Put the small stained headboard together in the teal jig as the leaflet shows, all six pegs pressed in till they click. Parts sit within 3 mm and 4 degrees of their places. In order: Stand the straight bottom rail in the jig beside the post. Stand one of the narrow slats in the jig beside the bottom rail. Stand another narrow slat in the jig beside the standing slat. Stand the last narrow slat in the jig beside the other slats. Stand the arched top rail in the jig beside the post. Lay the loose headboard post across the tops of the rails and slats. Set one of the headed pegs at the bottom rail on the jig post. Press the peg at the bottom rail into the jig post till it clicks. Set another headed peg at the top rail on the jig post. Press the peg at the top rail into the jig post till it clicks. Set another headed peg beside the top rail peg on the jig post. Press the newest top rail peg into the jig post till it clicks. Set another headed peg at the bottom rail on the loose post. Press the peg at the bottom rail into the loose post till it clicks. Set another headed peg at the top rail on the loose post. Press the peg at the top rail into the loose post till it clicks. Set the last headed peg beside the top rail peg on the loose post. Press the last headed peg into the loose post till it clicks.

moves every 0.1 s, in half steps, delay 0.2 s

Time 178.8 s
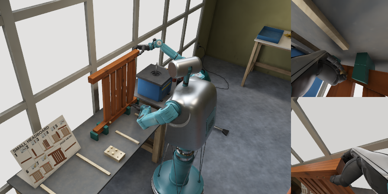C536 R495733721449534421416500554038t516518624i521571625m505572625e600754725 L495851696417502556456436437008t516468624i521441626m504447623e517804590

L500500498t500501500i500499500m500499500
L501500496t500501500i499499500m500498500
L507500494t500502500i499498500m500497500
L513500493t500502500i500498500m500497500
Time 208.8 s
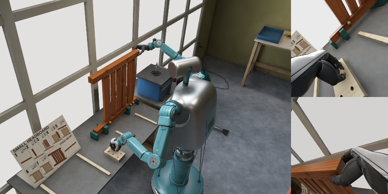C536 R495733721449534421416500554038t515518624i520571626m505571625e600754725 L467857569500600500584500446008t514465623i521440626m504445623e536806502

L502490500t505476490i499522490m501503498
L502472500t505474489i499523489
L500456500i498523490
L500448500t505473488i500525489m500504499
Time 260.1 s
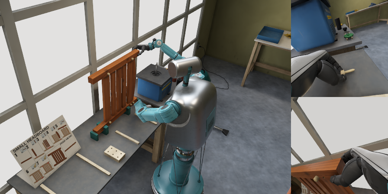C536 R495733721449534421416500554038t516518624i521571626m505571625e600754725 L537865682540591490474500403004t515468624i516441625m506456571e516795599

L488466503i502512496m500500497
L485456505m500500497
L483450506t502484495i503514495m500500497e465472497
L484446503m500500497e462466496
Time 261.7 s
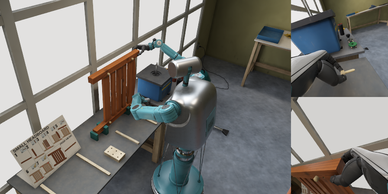C536 R495733721449534421416500554038t516518624i521571626m505571625e600754725 L531845683539591490475500403005t515469624i516441625m506455563e503786595

L450466423491478523500
L444484412489476525500e432450425
L441496408489476527500
L439498409489476527500
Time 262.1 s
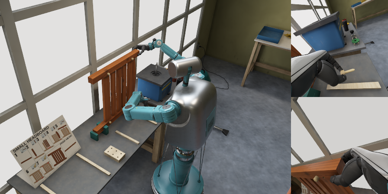C536 R495733721449534421416500554038t516518624i521571626m505571625e600754725 L521838668526596489490492401005t515468624i516441625m506455563e487776581

L439500409487474527500
L439498409488474529500
L439500409488474529500
L439500409488474529500e485480440
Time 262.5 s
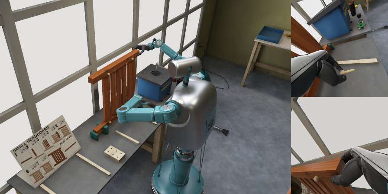C536 R495733721449534421416500554038t516518624i521571626m505571625e600754725 L508837648508599485511484402005t515468624i516441625m506455563e480771565

L439502409487476527500e490480443
L440500411487476527500e492484444
L438500411488474529500e496490446
L437502409488474529500e499492447
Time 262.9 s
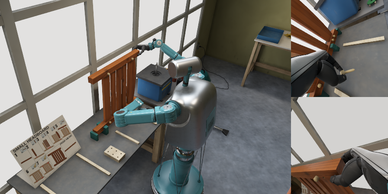C536 R495733721449534421416500554038t516518624i521571626m505571625e600754725 L494837629491597478532482407005t515468624i516441625m506455563e478767552

L439502409488474529500e501494449
L440502411488474529500e504496450
L438502411488474529500e506496452
L437502409488476529500e508496453
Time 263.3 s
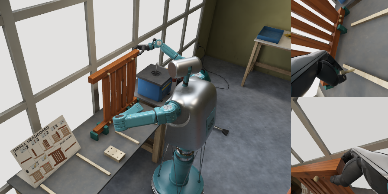C536 R495733721449534421416500554038t516518624i521571626m505571625e600754725 L481837609476592467553484417005t515468624i516441625m506455563e478766540

L438502411488476529500e509498455
L438502411487474527500e509500457
L438502411487474527500e512502461
L438502411488474529500e512502463
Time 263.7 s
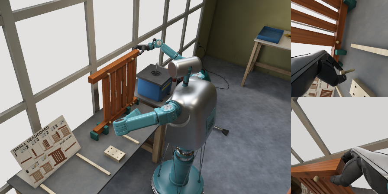C536 R495733721449534421416500554038t516518624i521571626m505571625e600754725 L467837590466582455570490429005t515468624i516441625m506455563e480765530

L441506415490476529500e512504469
L447514424491478524500e509508477
L462526447494484518500e506514490
L480536472496492509500e503518505
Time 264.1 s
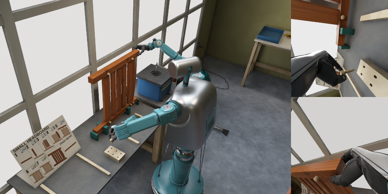C536 R495733721449534421416500554038t516518624i521571626m505571625e600754725 L455838572460571443582500443005t515468624i516441625m506455563e482766523

L494538491
L498530498
L500518500
L500506500500500502500
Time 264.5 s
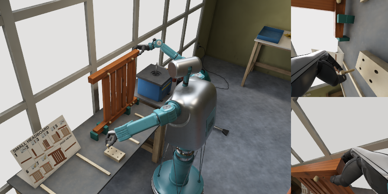C536 R495733721449534421416500554038t516518624i521571626m505571625e600754725 L452845568459569440584503446005t515468624i516441625m506455563e483769524

hold
hold
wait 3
L502504502495500507500
Rt503538487 L502508502493500514500
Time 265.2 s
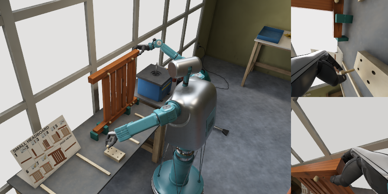C536 R495733721449534421416500554038t516518624i521571626m505571625e600754725 L452846568458568440584503446005t515468624i516441625m506455563e483770524

L502512500493500516500
L502512500495500513500
L502512500496500509500
L500512500
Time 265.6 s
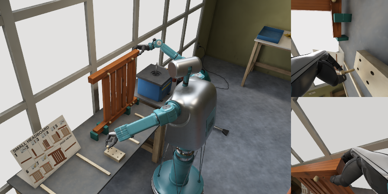C536 R495733721449534421416500554038t516518624i521571626m505571625e600754725 L452847567453562437584508446005t515468624i516441625m506455563e483774528

L500510500
L500506502
L500504502
L500502500
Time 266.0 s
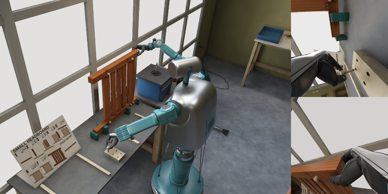C536 R495733721449534421416500554038t516518624i521571626m505571625e600754725 L452849567451560436583510446005t515468624i516441625m506455563e483776530

hold
hold
L498502498
L498506498
L498508498
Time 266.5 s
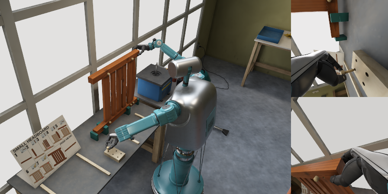C536 R495733721449534421416500554038t516518624i521571626m505571625e600754725 L452850567451560436583510445005t515468624i516441625m506455563e483776530

L498510500
L500512500
L500514500
L500516500
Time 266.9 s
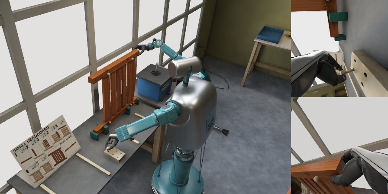C536 R495733721449534421416500554038t516518624i521571626m505571625e600754725 L452851567451560436583510446005t515468624i516441625m506455563e483777530

L500518500
L500518500
L500518500e500504510
L500516500
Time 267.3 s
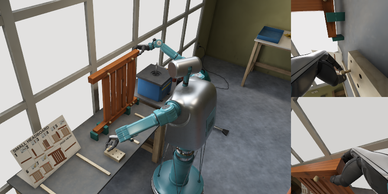C536 R495733721449534421416500554038t516518624i521571626m505571625e600754725 L452855567451560436583510445005t515468624i516441625m506455563e484779531

L500512500
hold
hold
hold
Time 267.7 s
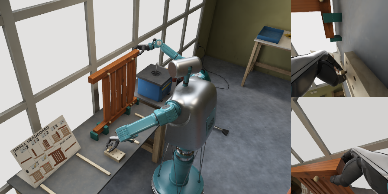C536 R495733721449534421416500554038t516518624i521571626m505571625e600754725 L452857568451560437583510445005t515468624i516441625m506455563e484780533

Lt502487497i502513496
Lt501496499i501504499
Lt500501500i500499500
Lt500501500i500499500
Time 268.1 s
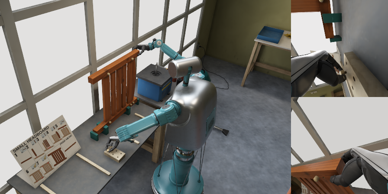C536 R495733721449534421416500554038t516518624i521571626m505571625e600754725 L452857568451560437583510445006t515469624i516441625m506455563e484780533

Lt500502500i499498500
Lt500502500i499498500
Lt500506500i499493500m500500502
Lt500506500i500491500
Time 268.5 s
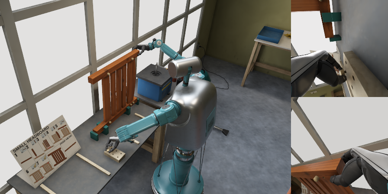C536 R495733721449534421416500554038t516518624i521571626m505571625e600754725 L452858567451560436583510446009t515471624i515439626m506455563e484780533

Lm500501507
Lm500501504
Lm500501508
hold
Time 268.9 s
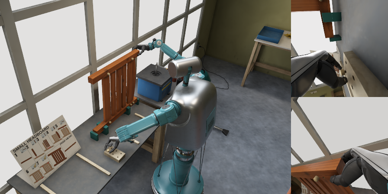C536 R495733721449534421416500554038t516518624i521571626m505571625e600754725 L452858567451560436583510446018t515476624i515430626m506456567e484780533

hold
L498492500m500500502
L498482498
L498468498
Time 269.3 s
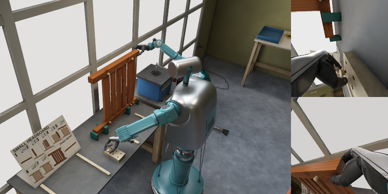C536 R495733721449534421416500554038t516518624i521571626m505571625e600754725 L452858567451560436583510445019t515477624i515429626m507457573e484779533

L498458500
L498448500
L500444500
L500446498e494468483
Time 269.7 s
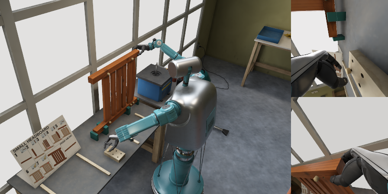C536 R495733721449534421416500554038t516518624i521571626m505571625e600754725 L452850567451560437583510445019t515477624i515429626m507457574e483775529

L500454500e493472487
L500472500
hold
hold
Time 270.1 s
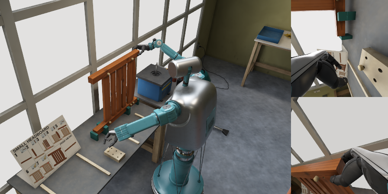C536 R495733721449534421416500554038t516518624i521571626m505571625e600754725 L452840567451560437583510445019t515477624i515429626m507457574e482770526

hold
Lt500502501i500497500m500499501
Lt500515502i500481499m499496511
Lt500536498i500464494m497473535
Lt501549487i504451485m497436538
